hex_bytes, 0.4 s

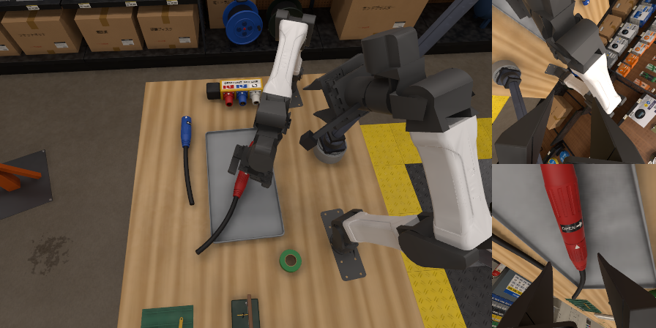R 8 783 414, -35 91 -23, 92 29 -26, 67. L 142 472 410, -28 67 68, -45 -72 53, 56. Camera 1700, 1 87 48, 100 -1 0

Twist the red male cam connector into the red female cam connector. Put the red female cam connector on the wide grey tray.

88D7724997F57F58011B5800800800800800800409
